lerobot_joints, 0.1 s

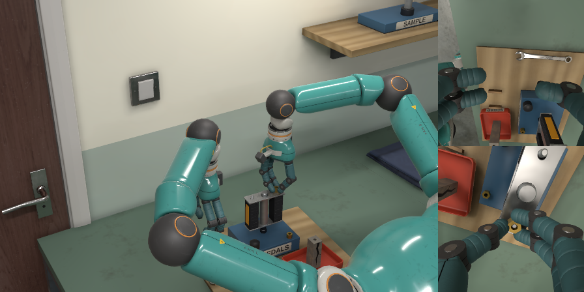R joints 149 51 -95 92 125 -88 60, 469 -36 1056, -1 1 -100, 99 14 -1, 2, tips 0 -10 146, 12 8 147, -12 10 147. L joints 153 82 -99 107 -57 97 40, 438 233 1082, 0 1 -100, 97 -26 0, 46, tips 0 32 129, 12 -31 131, -12 -31 131. Torso joints 386. Base. Camera -500 986 1962, 67 -57 -49, -65 -76 -1
{"right_j1.pos": 149.1, "right_j2.pos": 50.6, "right_j3.pos": -95.2, "right_j4.pos": 91.9, "right_j5.pos": 125.3, "right_j6.pos": -87.8, "right_j7.pos": 60.5, "right_grip.pos": 1, "right_thumb_x.pos": 0.0, "right_thumb_y.pos": -10.0, "right_thumb_z.pos": 145.6, "right_index_x.pos": 11.5, "right_index_y.pos": 8.1, "right_index_z.pos": 147.1, "right_middle_x.pos": -11.5, "right_middle_y.pos": 9.8, "right_middle_z.pos": 146.7, "left_j1.pos": 153.2, "left_j2.pos": 82.3, "left_j3.pos": -98.7, "left_j4.pos": 107.2, "left_j5.pos": -57.2, "left_j6.pos": 97.5, "left_j7.pos": 39.8, "left_grip.pos": 36, "left_thumb_x.pos": 0.0, "left_thumb_y.pos": 32.1, "left_thumb_z.pos": 129.2, "left_index_x.pos": 11.5, "left_index_y.pos": -30.9, "left_index_z.pos": 130.8, "left_middle_x.pos": -11.5, "left_middle_y.pos": -31.1, "left_middle_z.pos": 131.0, "t1.pos": 385.6, "forward.pos": 0.0, "left.pos": 0.0, "turn_left.pos": 0.0}

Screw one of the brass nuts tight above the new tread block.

{"right_j1.pos": 152.9, "right_j2.pos": 49.8, "right_j3.pos": -100.8, "right_j4.pos": 91.4, "right_j5.pos": 128.8, "right_j6.pos": -85.3, "right_j7.pos": 88.1, "right_grip.pos": 0, "right_thumb_x.pos": 0.0, "right_thumb_y.pos": -0.6, "right_thumb_z.pos": 141.7, "right_index_x.pos": 11.5, "right_index_y.pos": 0.7, "right_index_z.pos": 144.1, "right_middle_x.pos": -11.5, "right_middle_y.pos": 1.0, "right_middle_z.pos": 143.1, "left_j1.pos": 153.3, "left_j2.pos": 82.2, "left_j3.pos": -98.7, "left_j4.pos": 107.2, "left_j5.pos": -57.2, "left_j6.pos": 97.5, "left_j7.pos": 39.9, "left_grip.pos": 37, "left_thumb_x.pos": 0.0, "left_thumb_y.pos": 32.4, "left_thumb_z.pos": 130.1, "left_index_x.pos": 11.5, "left_index_y.pos": -31.0, "left_index_z.pos": 130.7, "left_middle_x.pos": -11.5, "left_middle_y.pos": -31.2, "left_middle_z.pos": 130.9, "t1.pos": 385.4, "forward.pos": -0.1, "left.pos": -0.1, "turn_left.pos": 0.0}
